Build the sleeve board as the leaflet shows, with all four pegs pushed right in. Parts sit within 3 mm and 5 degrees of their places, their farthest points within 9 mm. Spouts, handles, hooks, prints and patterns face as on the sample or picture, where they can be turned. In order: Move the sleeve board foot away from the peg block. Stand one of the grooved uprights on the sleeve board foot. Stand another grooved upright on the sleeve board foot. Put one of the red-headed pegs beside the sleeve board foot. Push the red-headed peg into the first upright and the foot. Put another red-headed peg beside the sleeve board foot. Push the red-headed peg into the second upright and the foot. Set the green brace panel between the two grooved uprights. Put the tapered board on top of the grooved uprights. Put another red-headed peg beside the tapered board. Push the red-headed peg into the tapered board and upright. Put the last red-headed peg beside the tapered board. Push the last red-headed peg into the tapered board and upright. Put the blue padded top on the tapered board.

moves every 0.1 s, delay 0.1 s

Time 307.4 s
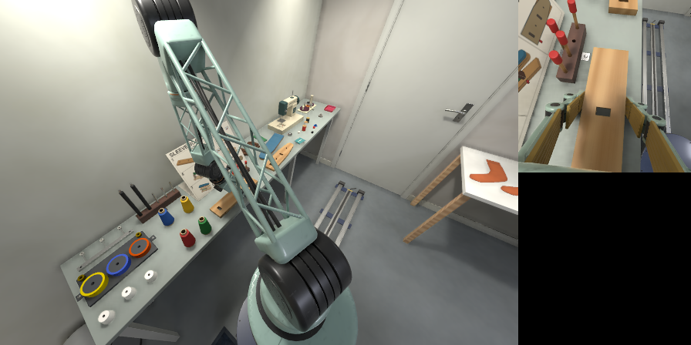C545 R472707420528589537579501439086e447514391

hold
hold
R500499500
hold
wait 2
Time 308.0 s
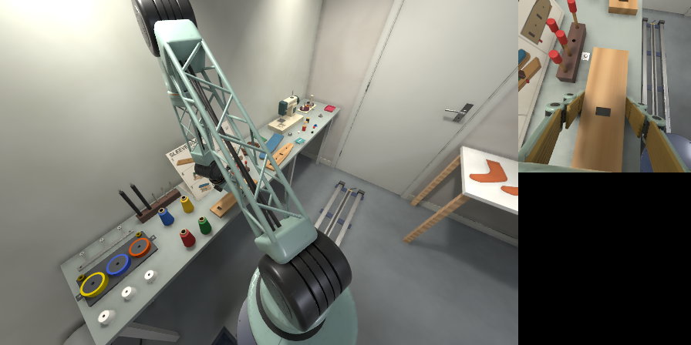C545 R472707420528589537579501439085e447514391

R500500500500500500521
hold
hold
hold
hold
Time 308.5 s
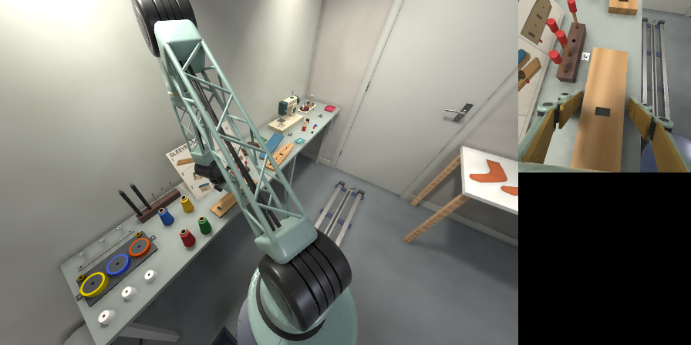C545 R472707420527589537579501439107e447514391

hold
R500498500
R500493500
R503485502499503502500
R508475506499509505500
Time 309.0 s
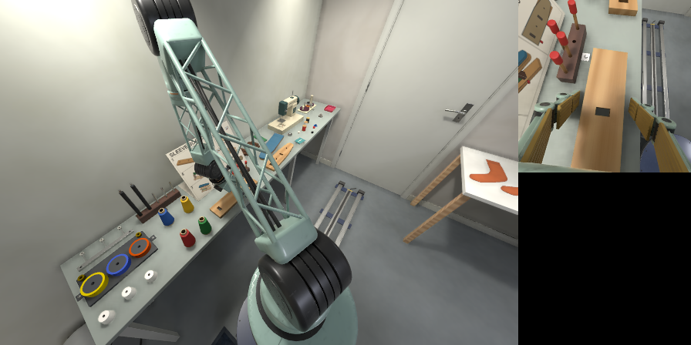C545 R472706420528589537579501439107e448513390

R515471513498515509500
R521474522498522513500
R527479531499527516500
R528484538500529517500
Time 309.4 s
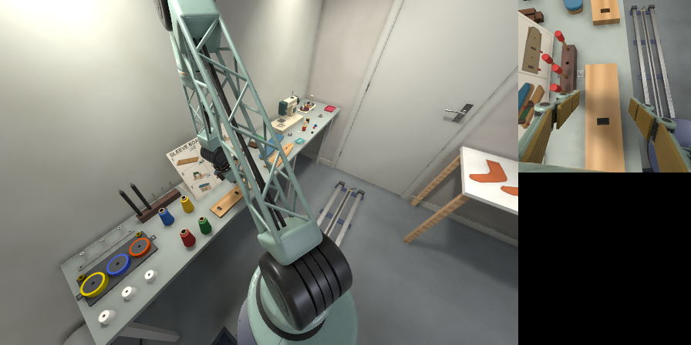C545 R477696424525592531568507427107e465499389

R527487543501528518500
R525490551502527518500
R523493555502526519500
R518496559503524519500
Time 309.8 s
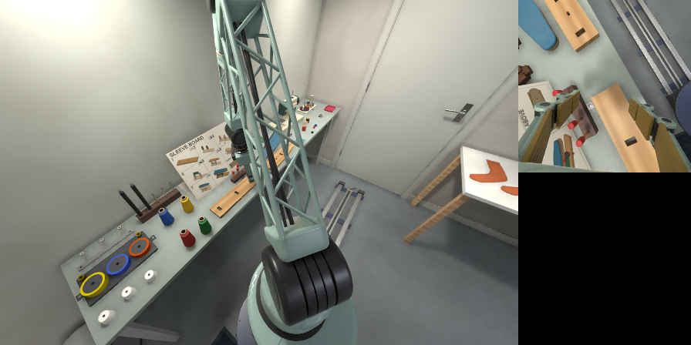C545 R488689441512597523527519406107e491493395

R516497562504523519500
R512497565504521519500
R509496567504519519500
R506498568504517519500
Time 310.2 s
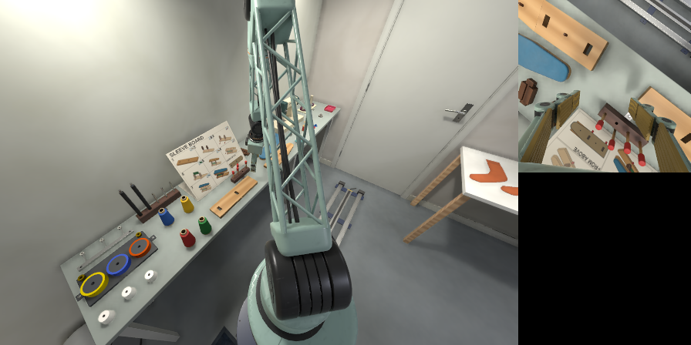C545 R497690464493597525484524404107e510498404

R504500568505516520500
R502504567506514520500
R499505566507514520500
R496507564507513520500
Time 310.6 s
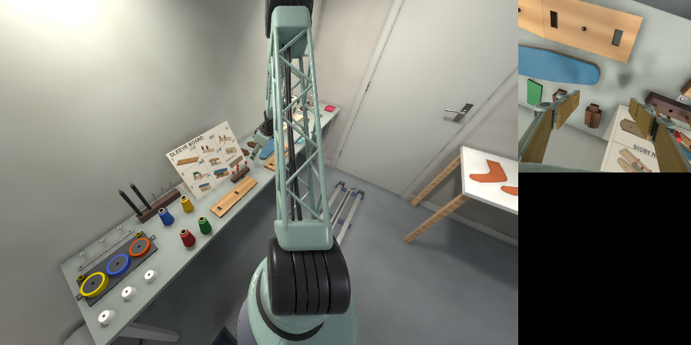C545 R499691492475591532454518413107e524510413

R495508563508511520500
R495510560508510520500
R495510554508509518500
R496507541507507514500
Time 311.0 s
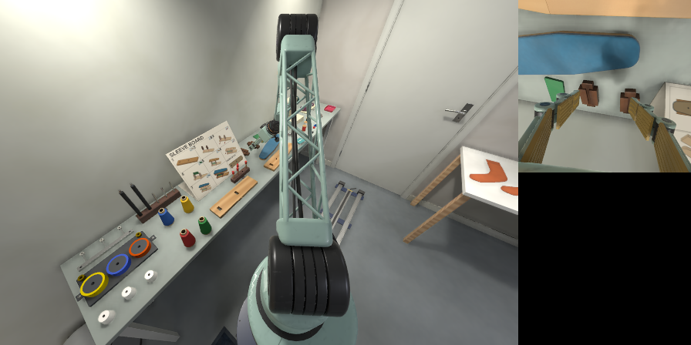C545 R498694519458579544435507424107e532527424

R496505526506505510500
R497503512504503506500
hold
hold
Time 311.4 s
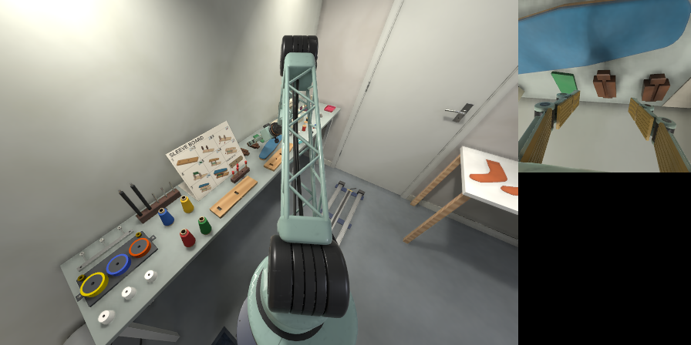C545 R497696535449568552428499431107e536538429

R498501499
hold
hold
hold
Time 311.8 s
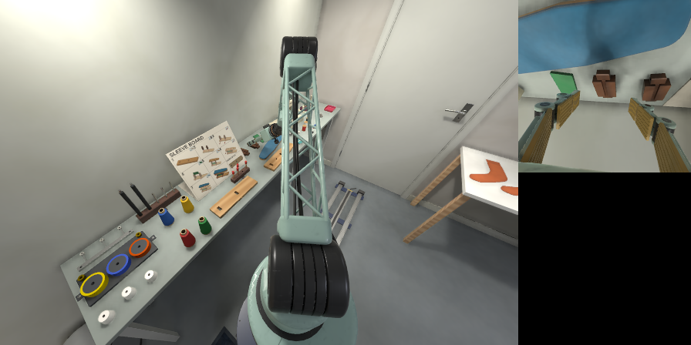C545 R497696535449567554427500431107e536539429

R499501500
hold
R499500500
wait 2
R500500502501497501471
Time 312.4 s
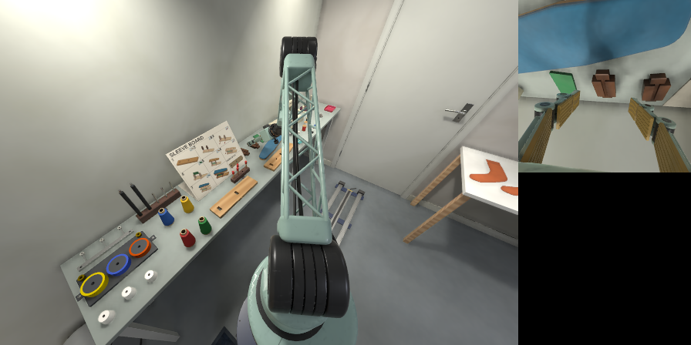C545 R496696535449567554428500431107e536539429

R499500504503493502500
R500501506504489504500
R501501505504487505500
R502501503503488505500
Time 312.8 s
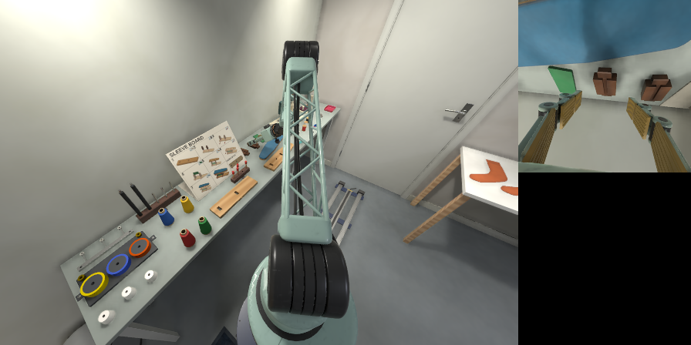C545 R496696537444565552432500426099e539543430

R501500501502491504500
R501501500
hold
R500500499501500501500
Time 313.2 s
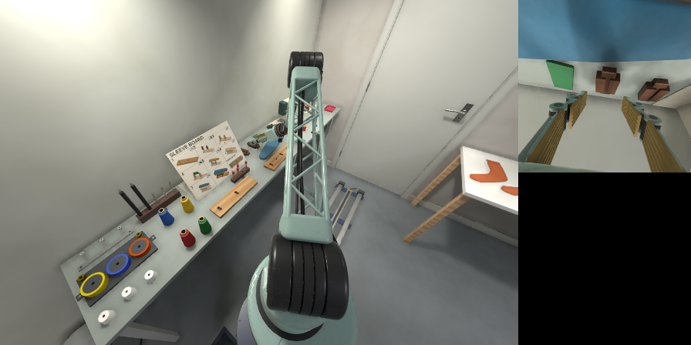C545 R497697538433560544444500417078e545550432

hold
hold
hold
hold
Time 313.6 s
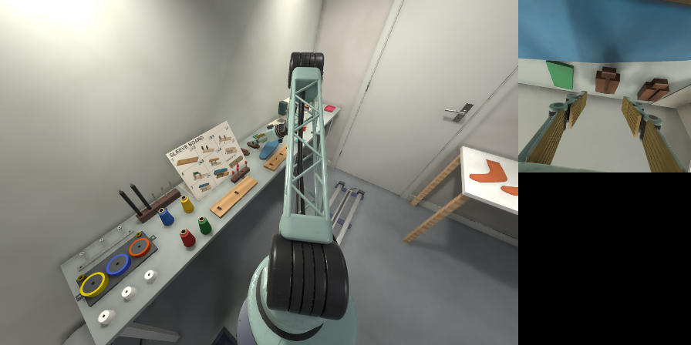C545 R497697538433559545445500417078e545550432

R497506502
R495512503
R492519505
R491520506
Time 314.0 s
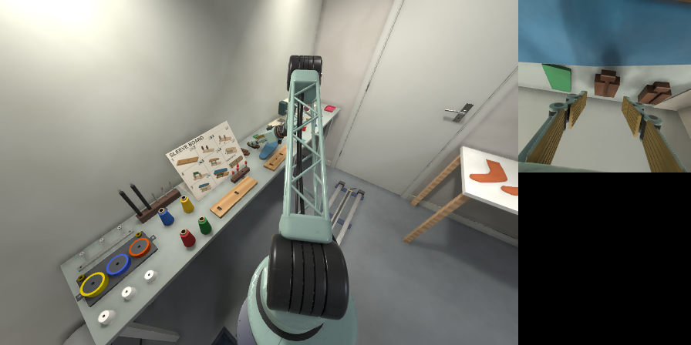C545 R495700538432559544445500417078e545553433

R492517505
R495512503
R498504502
hold
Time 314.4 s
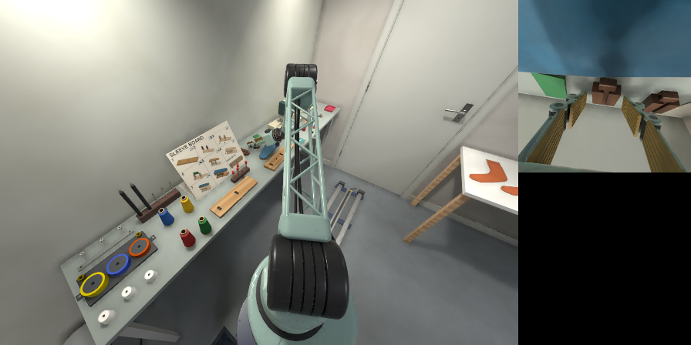C545 R492707541432559544445500417078e542560436

hold
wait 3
R501500500
hold
hold
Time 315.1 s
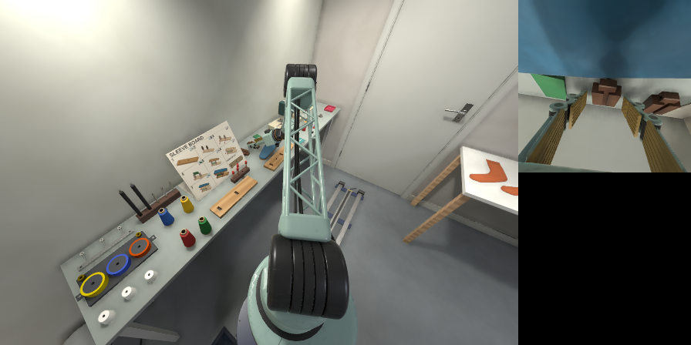C545 R492707541433559545445500417078e542560436

hold
R500500500500500500462
hold
hold
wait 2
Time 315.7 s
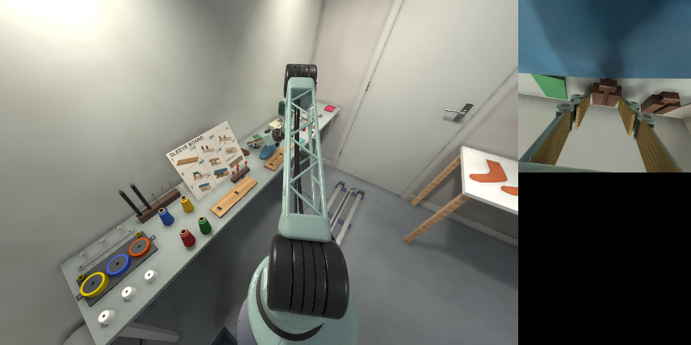C545 R492707541433559545445500417055e542560436

hold
hold
hold
R500497500
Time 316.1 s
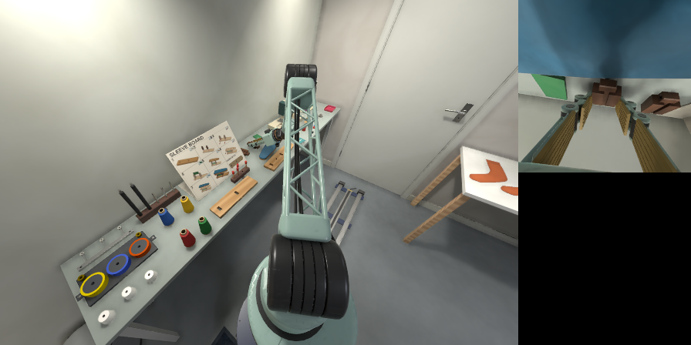C545 R492707541433559545445500417050e542560436

R500492500
R499483497500500497500
R498474493499501492500
R495470485498502486500
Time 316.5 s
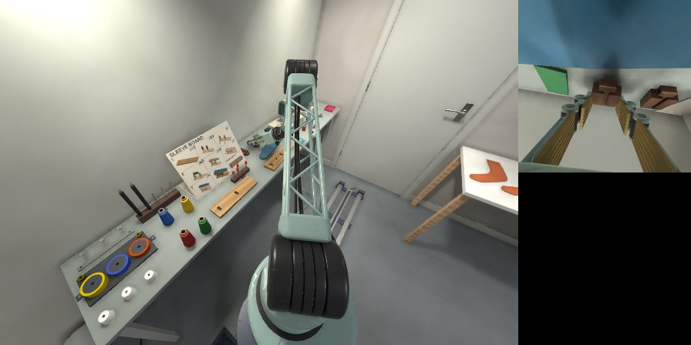C545 R492702540434560546444502417050e542556434

R493472475497502481500
R492475467497501478500
R491474461497500477500
R490473458498500476500
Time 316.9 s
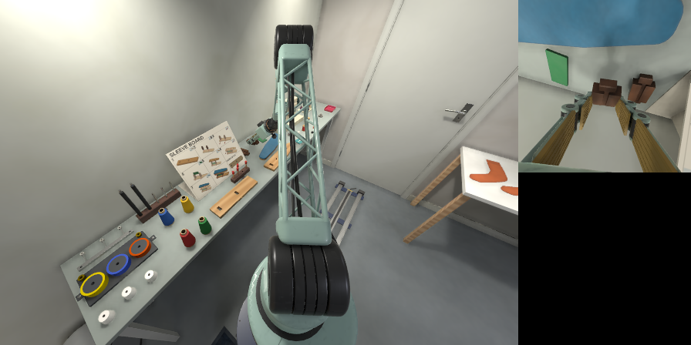C545 R490691531450573547443514419050e530531426

R490476462499499479500
R490481467499498483500
R491486472499498485500
R493488474500498487500
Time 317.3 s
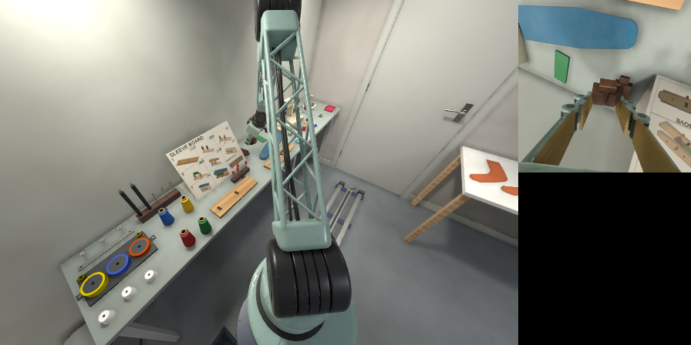C545 R486680514475585547451531418050e515510413

R495493481499498492500
R497499489499499496500
R498501493499499497500
R498498494
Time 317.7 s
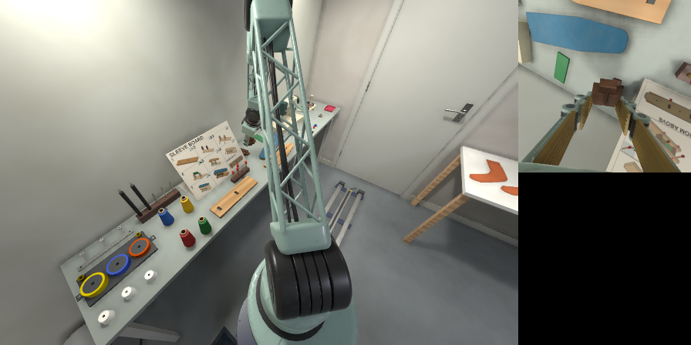C545 R484677507483587546456535417050e508503407

R499498494500499498500
R499499495500499498500
R498499493500499498500
R498499493500499497500
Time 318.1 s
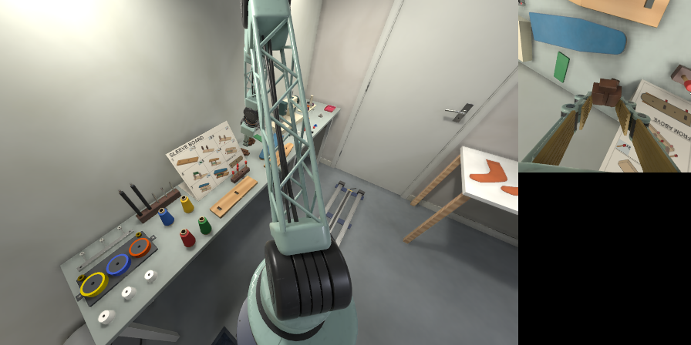C545 R484676505485587546459537417050e506502406

R498499494500499497500
R499499495
R499498495500500498500
R499498494500499498500
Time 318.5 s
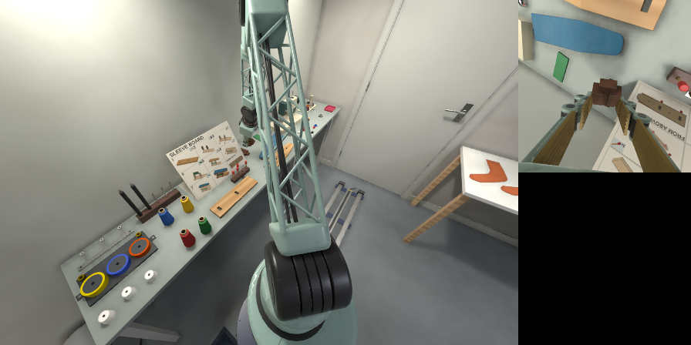C545 R483676503487588546461538416050e505500404

R498498494500499497500
R499498494500500497500
R498499494500500497500
R498499494
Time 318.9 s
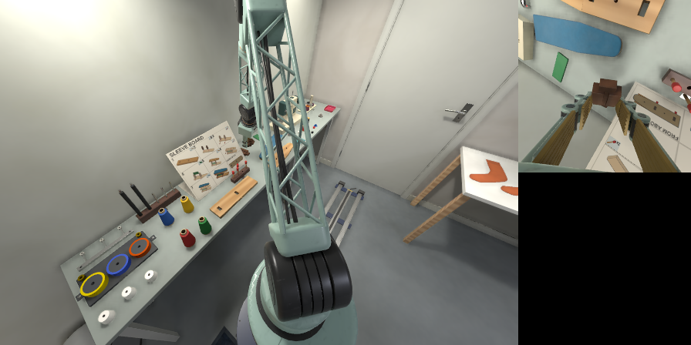C545 R482675500489589545463539415050e503499403

R498498494501499497500
R498498494501499497500
R498498495501500497500
R498499495501500496500
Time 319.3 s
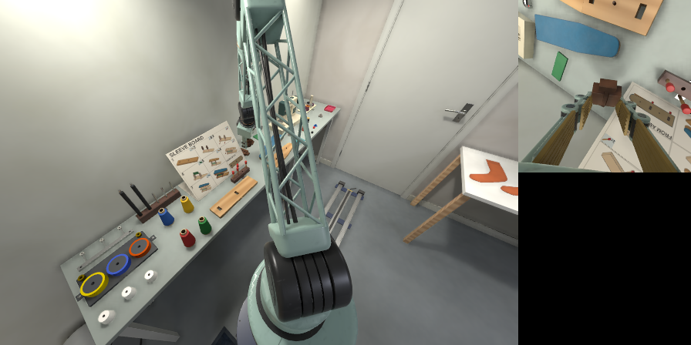C545 R482674498490589545466540415050e502497401

R499499494500500496500
R499498491499499495500
R498498488499498495500
R497497486499498494500
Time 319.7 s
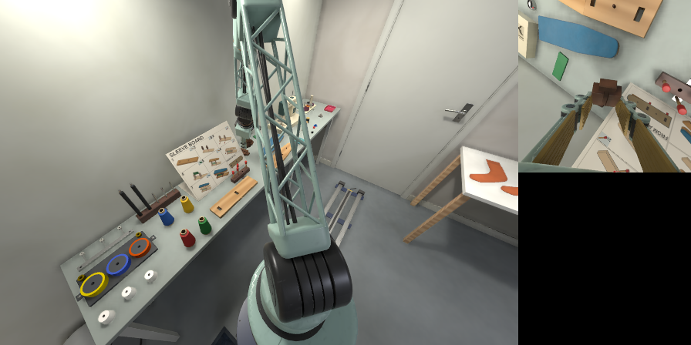C545 R481674496493589546468542415050e500496400

R497498486499498494500
R498499485499498494500
R498499486499498495500
R498499487499498496500
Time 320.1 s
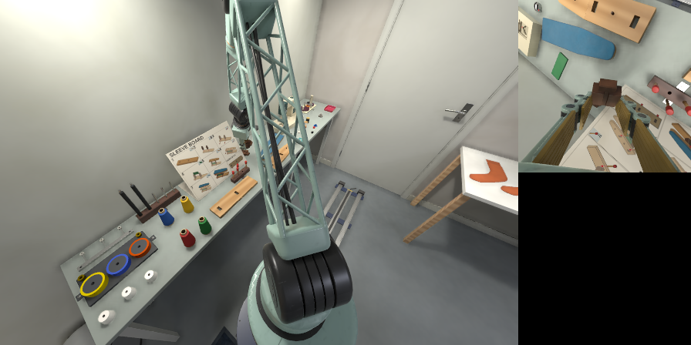C545 R479672490499589545475543414050e496494397

R498499488499498496500
R498499488499498496500
R498499488499498496500
R497499486499497495500
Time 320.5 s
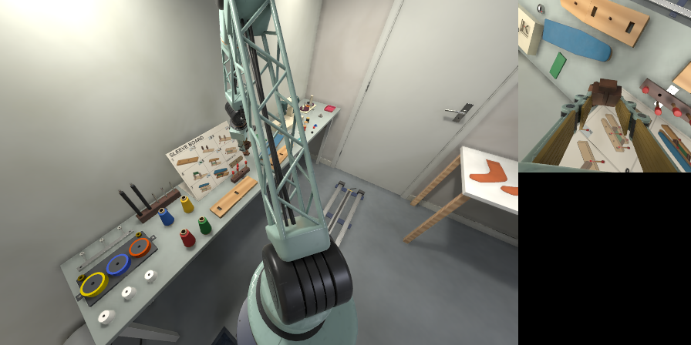C545 R478671485502589545480544413050e493492394

R494497467499492489500
R491495446498487481500
R489496433497484477500
R490502431494483475500
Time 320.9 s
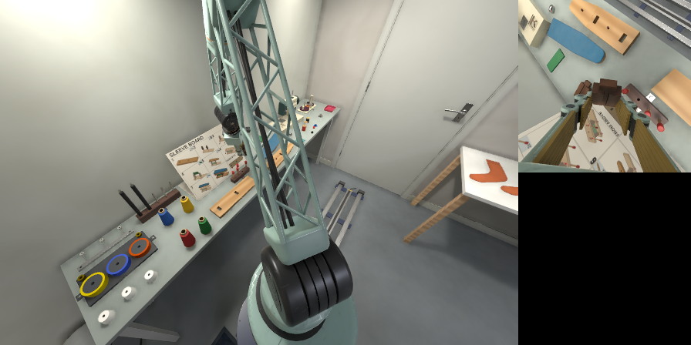C545 R476669472510589545497545411050e485487387

R492508433493481475500
R492511436493480477500
R492515440493479479500
R491520441491479481500
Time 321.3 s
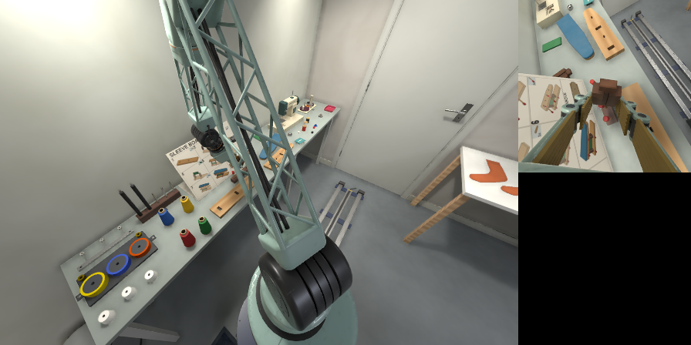C545 R472671444527585545538534414050e467486376

R491525445491479482500
R491529449491479483500
R493531461492482486500
R496530473493487490500
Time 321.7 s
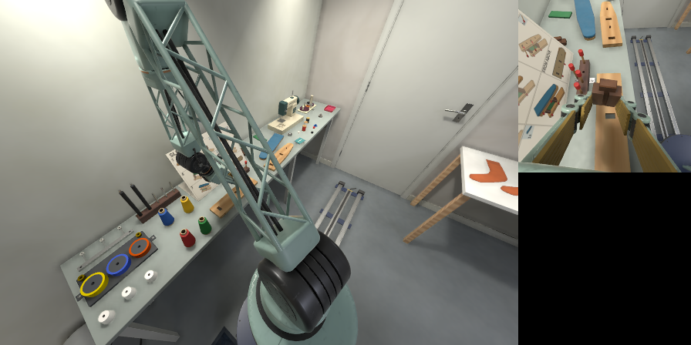C545 R468681420534581547570511430050e446495371

R498524486495493495500
R499515495
R500507499
hold
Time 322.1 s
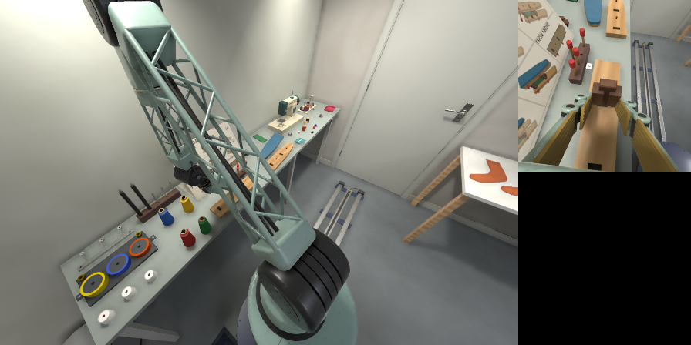C545 R467691412537580547579500439050e435505373

hold
hold
R500502501
R499504501
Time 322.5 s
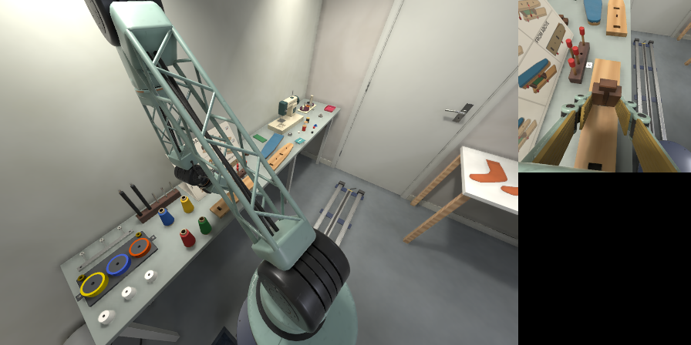C545 R466692412536581546579500439050e436505373

R499505501500499501500
R499505501
R500505500
R500505500
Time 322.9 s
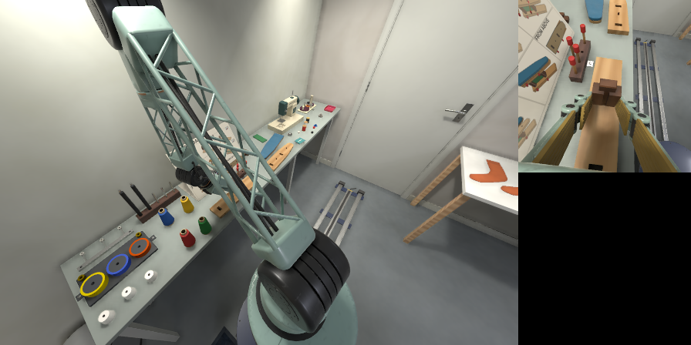C545 R466694413535581547580500439050e435507375

R500504500
R500505500
R500507500
R500509500
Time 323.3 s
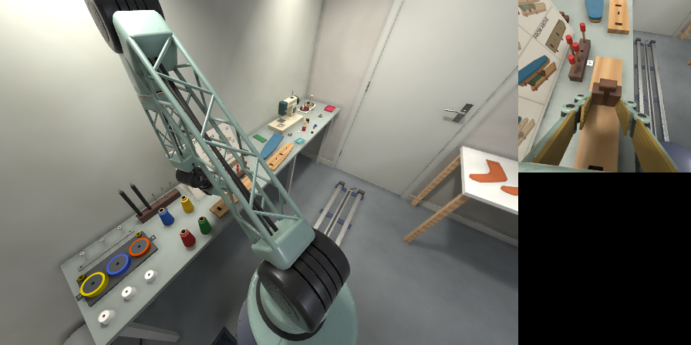C545 R466695413535581547580501439050e434509376

R500510500
R500510500
R500510501498500501500
R500510501
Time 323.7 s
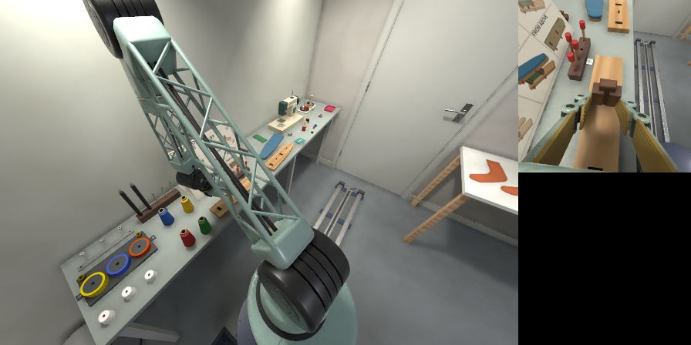C545 R466697413536580548580501439050e432511376

R500509500498500502500
R500509500498500502500
R500510500497500502500
R499511500
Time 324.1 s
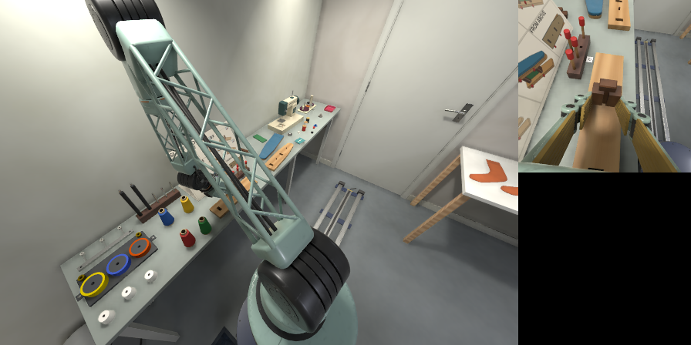C545 R466699413536581547579500439050e432513378

R500500500500500500500
R500500500499500501500
hold
hold
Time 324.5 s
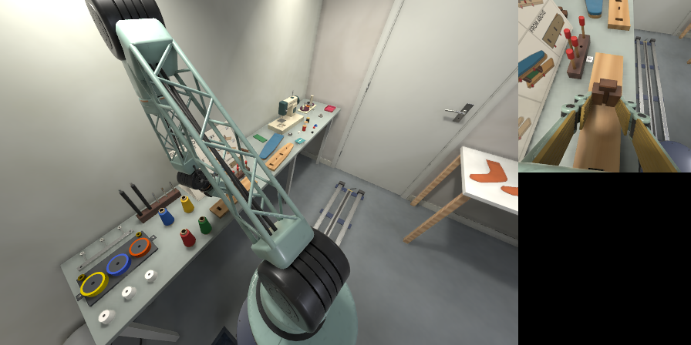C545 R466699413535581546579500439050e432512377

hold
hold
R500501500499500501528
hold
hold
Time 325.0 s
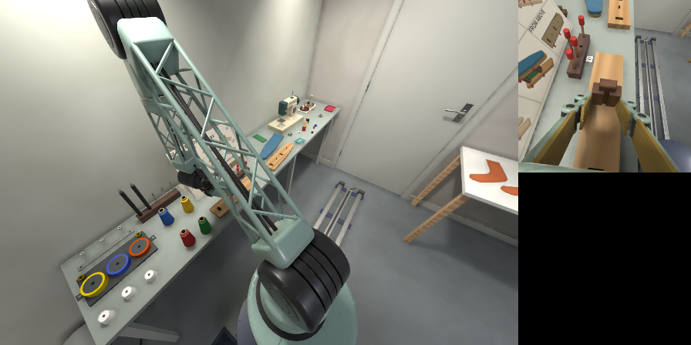C545 R466699413535582546579500439050e434512378

hold
hold
hold
R499498499
